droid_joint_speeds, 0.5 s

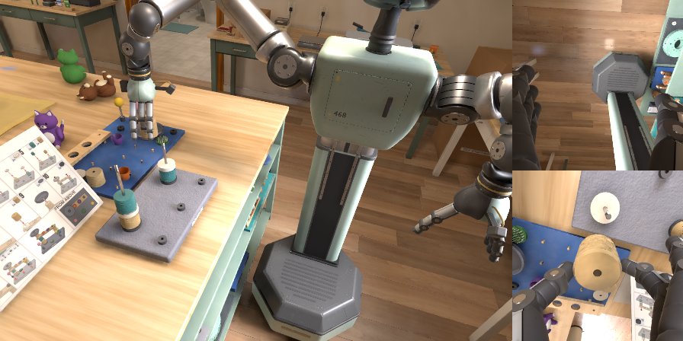R joints 26 131 -40 111 -69 30 71, 271 -615 1090, 1 -1 -100, 92 38 0, 47, tips 0 -34 145, 23 79 145, 0 31 146, -23 78 145. L joints 142 48 -127 128 -74 29 -107, 415 251 1089, 0 0 -100, 0 -100 0, 126, tips 0 76 145, 23 -74 147, 0 -74 147, -23 -74 147. Torso joints 743. Base. Camera 987 -58 1611, -75 -21 -63, -31 95 7

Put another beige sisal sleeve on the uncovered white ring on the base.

[0.06, 0.01, 0.01, 0.13, 0.00, -0.04, 0.12, 0.74, 0.000, 0.000, 0.000, 0.000, 0.000, 0.000, 0.000, 0.000, 0.000, 0.000, 0.000, 0.000, 0.00, 0.01, 0.00, 0.00, 0.00, 0.00, 0.00, 0.00, 0.000, 0.000, 0.000, 0.000, 0.000, 0.000, 0.000, 0.000, 0.000, 0.000, 0.000, 0.000, 0.000, 0.000, 0.000, 0.000]
